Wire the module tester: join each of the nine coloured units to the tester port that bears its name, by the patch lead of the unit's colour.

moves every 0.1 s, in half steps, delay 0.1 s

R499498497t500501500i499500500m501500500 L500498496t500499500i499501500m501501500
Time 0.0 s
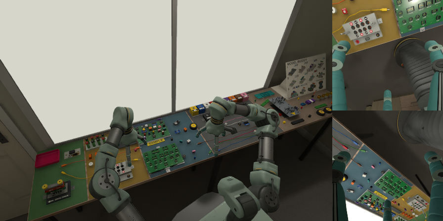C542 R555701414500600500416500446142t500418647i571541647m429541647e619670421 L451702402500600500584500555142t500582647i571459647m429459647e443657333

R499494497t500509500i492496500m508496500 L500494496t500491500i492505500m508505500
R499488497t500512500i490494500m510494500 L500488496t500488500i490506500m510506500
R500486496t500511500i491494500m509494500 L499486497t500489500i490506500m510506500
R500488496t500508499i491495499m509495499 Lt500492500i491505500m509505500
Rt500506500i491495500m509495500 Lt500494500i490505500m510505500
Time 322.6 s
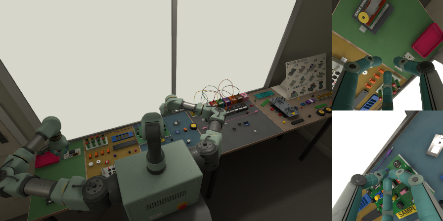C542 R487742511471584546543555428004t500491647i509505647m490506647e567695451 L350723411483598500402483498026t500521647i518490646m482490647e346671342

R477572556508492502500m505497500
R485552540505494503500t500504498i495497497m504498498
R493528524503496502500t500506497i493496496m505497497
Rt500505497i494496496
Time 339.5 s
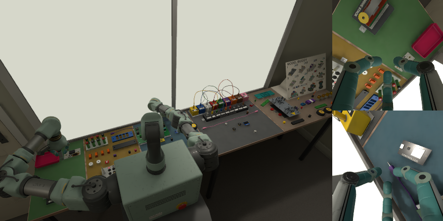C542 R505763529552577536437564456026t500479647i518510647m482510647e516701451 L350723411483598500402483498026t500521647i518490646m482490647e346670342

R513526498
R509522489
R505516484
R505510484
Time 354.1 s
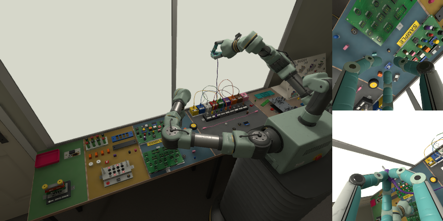C542 R562622503451553569531585457004t500493643i512504645m490504645e645628486 L508723465483598500402483498026t500521647i518490646m482490647e504671396

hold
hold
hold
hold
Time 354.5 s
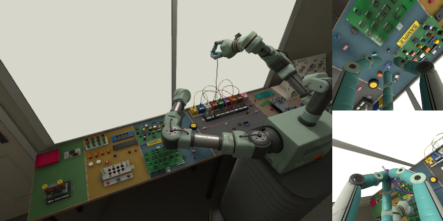C542 R562622503451553569531585457004t500493643i512504645m490504645e645628486 L508723465483599500402483498026t500521647i518490646m482490647e504671396

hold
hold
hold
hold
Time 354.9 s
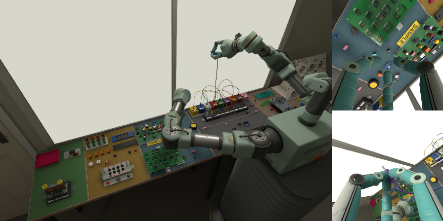C542 R562622503451553569531585457004t500493643i512504645m490504645e645628486 L508723465483599500402483498026t500521647i518490646m482490647e504671396

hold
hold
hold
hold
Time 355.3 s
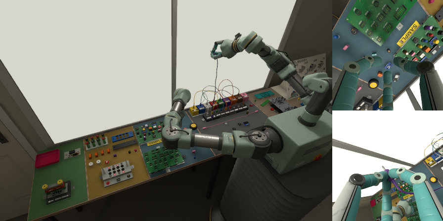C542 R562622503451553569531585457004t500493643i512504645m490504645e645628486 L508723465483599500402483498026t500521647i518490646m482490647e504671396

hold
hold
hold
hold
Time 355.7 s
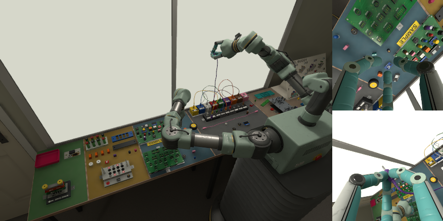C542 R562622503451553569531585457004t500493643i512504645m490504645e645628486 L508723465483599500402483498026t500521647i518490646m482490647e504671396

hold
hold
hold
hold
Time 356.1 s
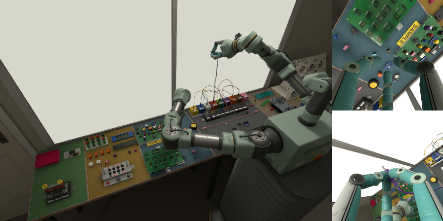C542 R562622503451553569531585457004t500493643i512504645m490504645e645628486 L508723465483599500402483498026t500521647i518490646m482490647e504671396

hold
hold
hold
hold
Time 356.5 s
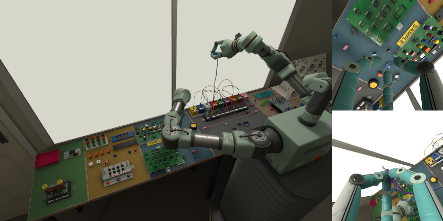C542 R562622503451553569531585457004t500493643i512504645m490504645e645628486 L508723465483599500402483498026t500521647i518490646m482490647e504671396

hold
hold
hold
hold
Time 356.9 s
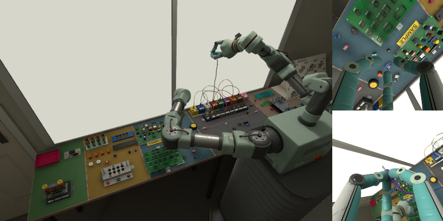C542 R562622503451553569531585457004t500493643i512504645m490504645e645628486 L508723465483599500402483498026t500521647i518490646m482490647e504671396

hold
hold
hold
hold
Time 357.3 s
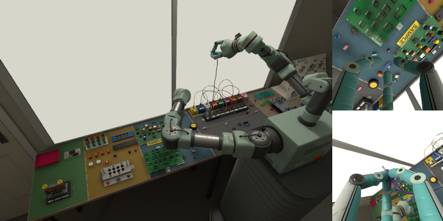C542 R562622503451553569531585457004t500493643i512504645m490504645e645628486 L508723465483599500402483498026t500521647i518490646m482490647e504671396

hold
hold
R502498497
R500500496
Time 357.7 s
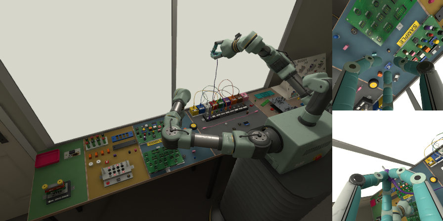C542 R562622503451553569531585457004t500493643i512504645m490504645e645628486 L508723465483599500402483498026t500521647i518490646m482490647e504671396

R495502492
R492504490
R485508486
R478512482
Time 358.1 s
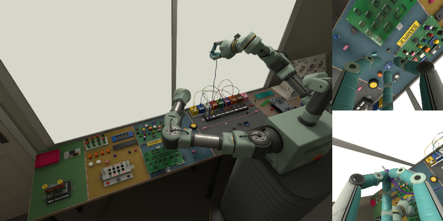C542 R560622502451553569531585457004t500493643i512504645m490504645e644628485 L508723465483599500402483498026t500521647i518490646m482490647e504671396

R472518476
R467524473
R467532473
R466540475
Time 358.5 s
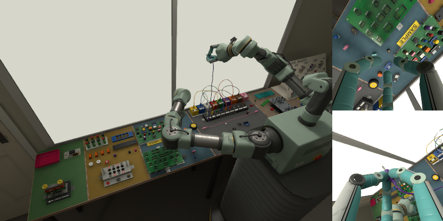C542 R555626499451553569531585457004t500493643i512504645m490504645e641629483 L508723465483599500402483498026t500521647i518490646m482490647e504671396

R468550476t501500501
R469558474e475530492
R473566475499500502500e481522496
R480570476499502502500
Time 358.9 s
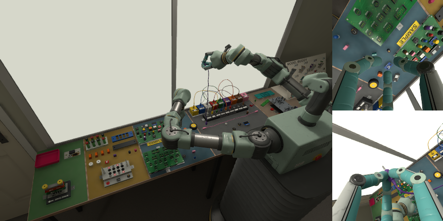C542 R549634495451553569531585457004t500493644i512504645m490504645e636633481 L508723465483599500402483498026t500521647i518490646m482490647e504671396

R489574479497506501500
R501576482497508501500
R517576487497508501500
R533574492497508501500
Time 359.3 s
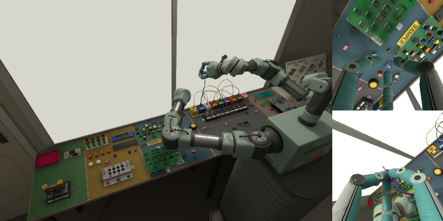C542 R547647492453554570529584455004t500493644i512504645m490504645e634637481 L508723465483599500402483498026t500521647i518490646m482490647e504670396

R553572502496512500500
R569568506493516500500
R583562513493518500500
R594558515493520500500
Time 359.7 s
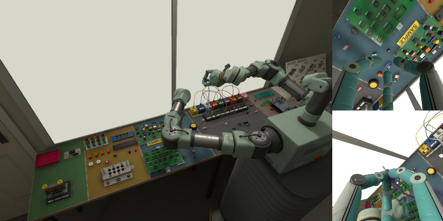C542 R555659493457555572526583451004t500493644i512504645m490504645e638640486 L508723465483599500402483498026t500521647i518490646m482490647e504670396

R605552517493520500500
R612548519493522500500m521497488e564480537
R621546520490522501500
R626546520490522501500
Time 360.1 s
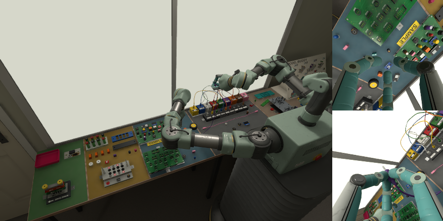C542 R571668496465557574519582446004t500493644i512504645m490504645e648637492 L508723465483599500402483498026t500521647i518490646m482490647e504670396

R629544522491524499500
R630546520491524499500e578476526
R629548519491528499500e571480522
R625554517488532500500
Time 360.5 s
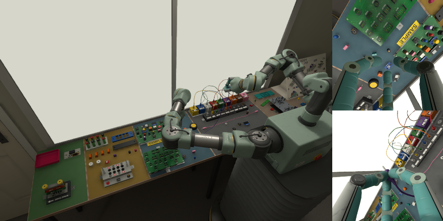C542 R592676499474561575511579440004t500493644i512504645m490504645e661631497 L508723465483599500402483498026t500521647i518490646m482490647e504671396

R621560517486538501500t501500500
R618564518485540502500t501500500
R612568516485542502500t501500500
R607574516486542501500t501500500e540516519
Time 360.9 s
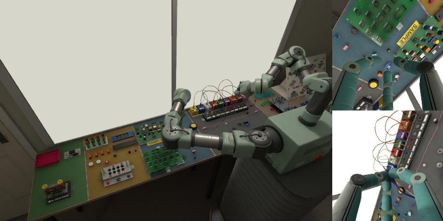C542 R612687502488566574498574433004t500493644i512504645m490504645e671628499 L508723465483599500402483498026t500521647i518490646m482490647e504671396

R602578513486542501500t501500500
R598582512483544501500t501500500
R592584511483546501500t501500500
R587584511483546501500t501500500
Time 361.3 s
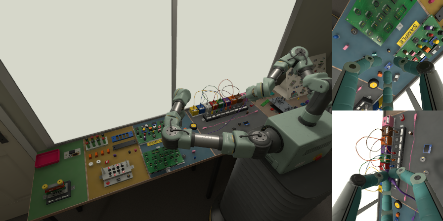C542 R629700505505572569480568430004t500493644i512504645m490504645e678630502 L508723465483599500402483498026t500521647i518490646m482490647e503671396

R582584508483546501500t501500500
R577584507485546502500t501500500e532556529
R573582507485546502500t501500500e535568531
R569578506485548502500t501500500e540576531 L505498499
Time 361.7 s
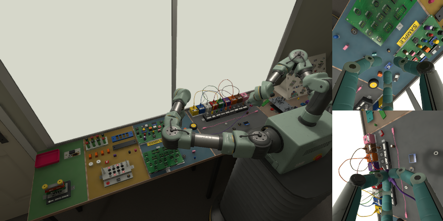C542 R642714506521579558461561431004t500493644i512504645m490504645e682636506 L508723465483599500402483498026t500521647i518490646m482490647e503671396

R561572507483546501500t501500500e543566526 L515502502499498502500
R555566505483546501500t501500500e541558520 L528508508500498504500
R546560505485544502500t501500500 L551520517500496507500
R543554503486540503500 L572530525498494511500
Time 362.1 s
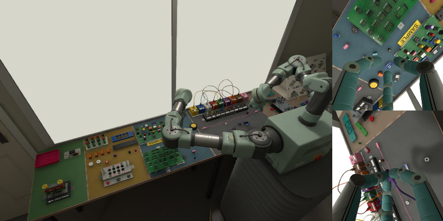C542 R652727507533584543443554438004t500493644i512504645m490504645e689647510 L510724465482598500402482498026t500521647i518490646m482490647e504671397

R538548502489532503500 L592540533499490513500
R534538502492522502500 L600542535498490515500
R522526502 L579532527
L546516514499496506500
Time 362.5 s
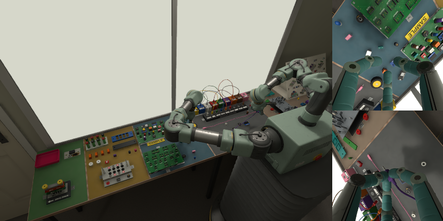C542 R658735507539587532432550446004t500493644i512504645m490504645e694653511 L523731471474597498404474493026t500521647i518490646m482490647e506672407

hold
R502496497500500500500
hold
hold
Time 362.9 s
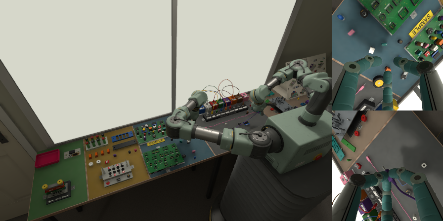C542 R659736507539587531432550447004t500493644i512504645m490504645e695655512 L527732472473596497404473492026t500521647i518490646m482490647e508672413

R503498499
R505504499 L524506507501498503500
R510510499 L559524519499494509500
R515516498 L595540532499490513500
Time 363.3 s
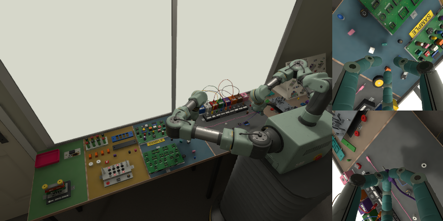C542 R659736507539587531432550447004t500493644i512504645m490504645e695655512 L528733472473596497404472491026t500521647i518490646m482490647e508672413

R516516500 L614548539497488517500
R513512501 L621550543497488517500
R510508499 L620552542499488518500
L614550539500488516500
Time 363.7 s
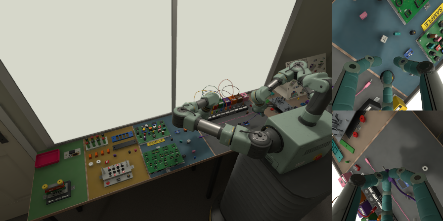C542 R661739508539587531432550447004t500493644i512504645m490504645e697657512 L545741479464593493408464486026t500521647i518490646m482490647e516673430

L606546534500490516500e591526604
L587536527500492512500e581524582
L565528521499494509500
L541518513
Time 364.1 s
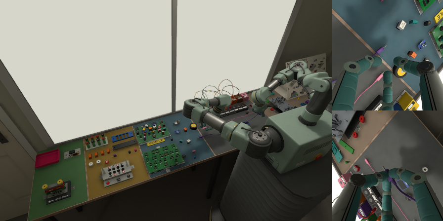C542 R661739507539587531432550446004t500493644i512504645m490504645e697657512 L561749484457590491412456481026t500521647i518490646m482490647e531676449

L522510506
hold
L501498498500500500500
hold
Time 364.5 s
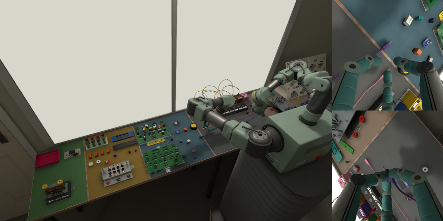C542 R661739507539587531432550446004t500493644i512504645m490504645e697657512 L565751486456589490413454480026t500521647i518490646m482490647e536677453

hold
L501496498
hold
R500498500
R497498501
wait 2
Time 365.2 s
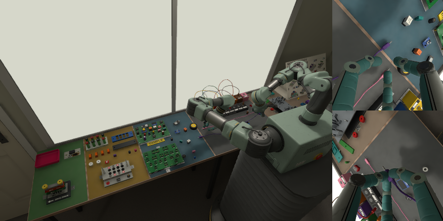C542 R661739508539587531432550447004t500493644i512504645m490504645e697657512 L565751486456589490413454480026t500521647i518490646m482490647e537677453

hold
R501498498 L499504495501500503500
L499514490499498506500
L499526486498498508500
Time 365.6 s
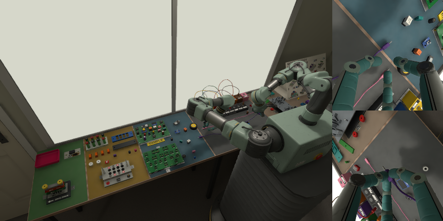C542 R661739508539587531432550446004t500493644i512504645m490504645e697657512 L565751486455589490413454480026t500521647i518490646m482490647e537677453

L498534485497496512500
L498534485498496511500
L497528486498496511500
L499516490
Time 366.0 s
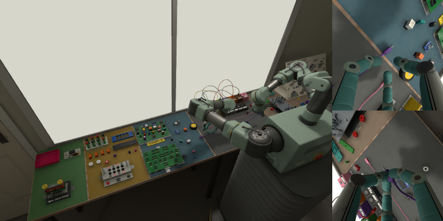C542 R661739508539587531432550446004t500493644i512504645m490504645e697657512 L565756483450586488417449479026t500521647i518490646m482490647e539680455

hold
Rm521496488
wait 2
L495502497498500503500
L487508494498500508500
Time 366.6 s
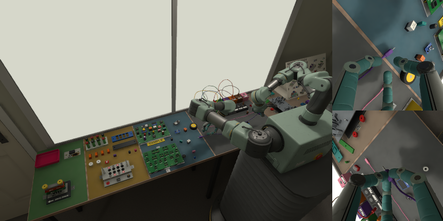C542 R661739508539587531432550447004t500493644i512504645m490504645e697657512 L564758483449585487418447479026t500521647i518490646m482490647e540681456

L477518491495502516500
L470524489495502520500
L471528490495502520500
L473528491497500517500
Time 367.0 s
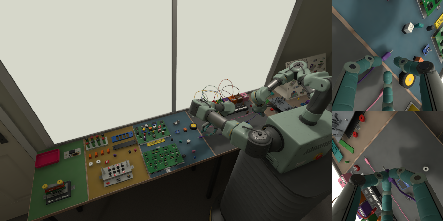C542 R661739508539587531432550447004t500493644i512504645m490504645e697657512 L561760482443581485422441480026t500521647i518490646m482490647e542682456

L483528494497500512500
L489528495
L493528496
L496526495e500534493
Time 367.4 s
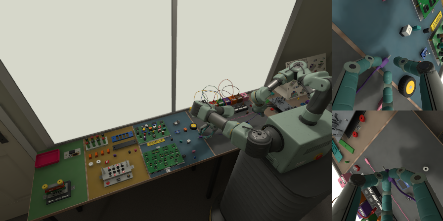C542 R661739508539587531432550447004t500493644i512504645m490504645e697657512 L557765481437576484427434482026t500521647i518490646m482490647e544686457

L498516496
hold
hold
Li500497501m500497501
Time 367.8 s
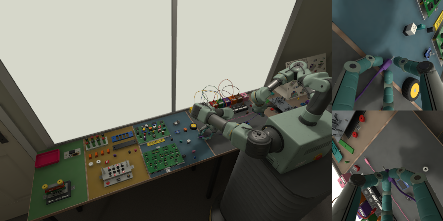C542 R661739508539587531432550446004t500493644i512504645m490504645e697658512 L557769481436575484427434482024t500521647i518492646m482492646e544689457

L498502496t500492500i493501501m507501501
Lt500498499i499499500m501499500
L498504496t500494497i493502497m507502497
Lt500489495i486506493m514506493
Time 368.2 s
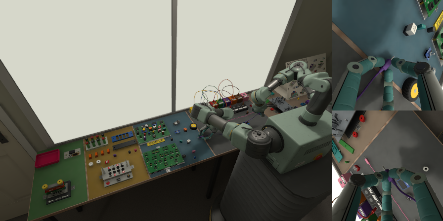C542 R661739508539587531432550446004t500493644i512504645m490504645e697658512 L557769481436575484427434482017t500517646i515493646m485493646e544689457

Lt500485494i483508491m517508491
Lt500489496
Lt500495498
Li486505493m514505493
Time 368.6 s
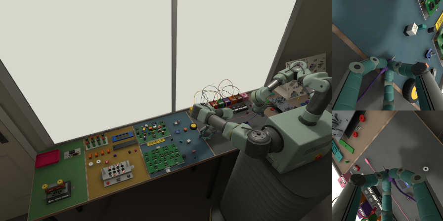C542 R661739508539587531432550447004t500493644i512504645m490504645e697658512 L557769481436575484427434482005t500508643i511497644m489497644e544690456

hold
Li485504493m515504493
Li485504492m515504492
hold
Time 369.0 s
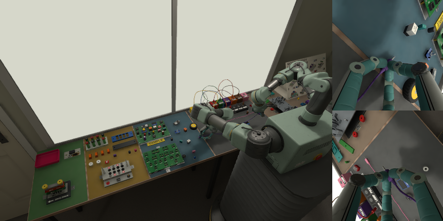C542 R661739508539587531432550446004t500493644i512504645m490504645e697658512 L557769481436575484427434482005t500508643i511497644m489497644e544690456

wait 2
L501490498501500498500
L501480498501500494500i485503492m515503492
L503464499503500490500
L505448499503500488500i484503491
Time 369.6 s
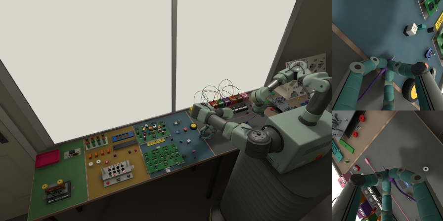C542 R661739508539587531432550446004t500493644i512504645m490504645e697658512 L557768481437576484426435482004t500507642i511497644m489497644e543689456

L505442499504500486500m516503491
L505446499503500488500
L503460499503500490500
hold
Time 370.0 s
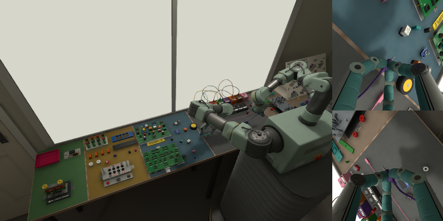C542 R661739508539587531432550447004t500493644i512504645m490504645e697657512 L558761481443581486422441481004t500507642i511497644m489497644e539682455

L501488498
Lt500498499
Li483503491
Lm517503491
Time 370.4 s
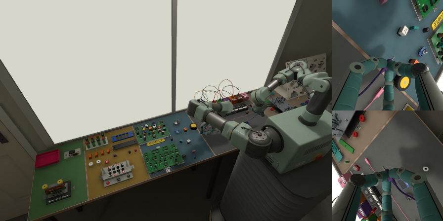C542 R661739508539587531432550446004t500493644i512504645m490504645e697658512 L558758481445582486420443480004t500507642i511497644m489497644e537680454

L501496498i483502491
R500496500501504503500 L503486499501498498500m517502491
R499494502502508508500 L503470502503496495500
R499492506501514517500 L506442509509492489500e481466489
R498490508503520525500 L508420514514488485500e474454482
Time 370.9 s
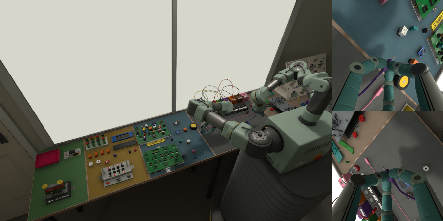C542 R661739508539587530430549448004t500493644i512504645m490504645e697657512 L558757481445583486420444479004t500507642i511496644m489496644e537679454

R497486517504524533500e568518497 L517404526520484479500
R494484525504528535500 L527402540523482474500
R493482535503530537500 L543422561525480471500
R488480542504530540500 L554442577526480469500t500499499
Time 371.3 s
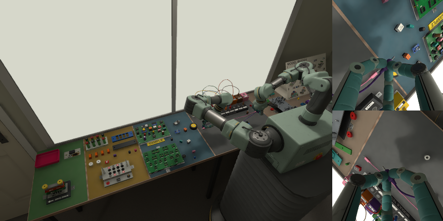C542 R660738511528592528418538458004t500493644i512504645m490504645e707659512 L561743485455589490417455468004t500507642i511496644m489496644e533671451

R487478548504530540500 L560460590526478469500i482502490m518502490
R487480548504530540500 L562472594526478469500
R487480548504530540500 L564476595526478469500t500499500
R486478546505530538500 L564478595526478469500
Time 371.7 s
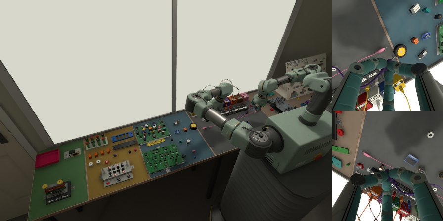C542 R658735518512596526405519474004t500493644i512504645m490504645e718662510 L570736499472596499415475453004t500507642i511496644m489496644e535669453

R486478546505530538500 L564478595529478468500
R486478546505530538500 L564478595529478468500
R486480546504532540500 L562478594529478468500
R486480546504530540500 L565478593529480468500
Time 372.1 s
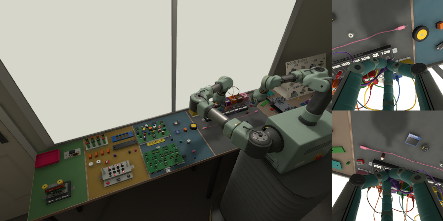C542 R655732526496596528400498491004t500493644i512504645m490504645e727665507 L581733516489599511420497440004t500507643i511496644m489496644e541672457

R486480546506530541500 L563478592529480468500
R486480546505530538500 L565480593529478468500
R485480545505532538500 L563478592528478470500t500500501
R485480545504532540500 L563480592528478470500
